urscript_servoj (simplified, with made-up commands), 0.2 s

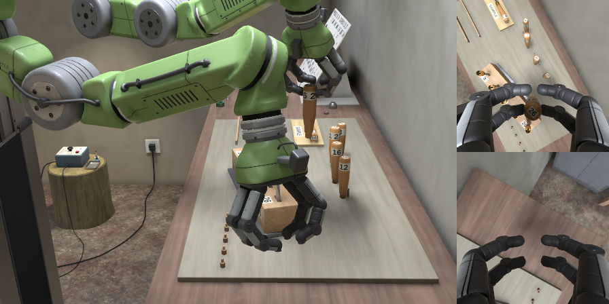R joints 15 -24 76 57 129 117 -87, 495 -367 141, 16 -27 -95, -86 -50 0, 23, tips 18 -19 130, 18 20 131, -18 20 131, -18 -19 130. L joints -30 16 59 41 93 153 -73, 567 21 248, 17 30 -94, 88 -48 1, 7, tips 18 13 128, 18 -10 127, -18 -18 130, -18 18 130. Torso joints 805. Base. Camera 472 -993 535, -7 92 -38, 100 6 -3
right: servoj([0.2654, -0.4208, 1.3196, 0.9894, 2.2429, 2.0334, -1.5175])
right: rq_move(209)
right: set_thumb([0.018, -0.019, 0.130])
right: set_index([0.018, 0.020, 0.131])
right: set_middle([-0.018, 0.020, 0.131])
right: set_ring([-0.018, -0.019, 0.130])
left: servoj([-0.5170, 0.2777, 1.0369, 0.7198, 1.6298, 2.6670, -1.2749])
left: rq_move(242)
left: set_thumb([0.018, 0.013, 0.128])
left: set_index([0.018, -0.010, 0.127])
left: set_middle([-0.018, -0.018, 0.130])
left: set_ring([-0.018, 0.018, 0.130])
set_torso([0.805])
set_base([0.000, 0.000, 0.0000])

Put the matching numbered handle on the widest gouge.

right: rq_move(208)
left: servoj([-0.5383, 0.2697, 1.0508, 0.7127, 1.6149, 2.6831, -1.2688])
left: rq_move(241)
left: set_index([0.018, -0.010, 0.126])
left: set_middle([-0.018, -0.010, 0.126])
left: set_ring([-0.018, 0.010, 0.126])
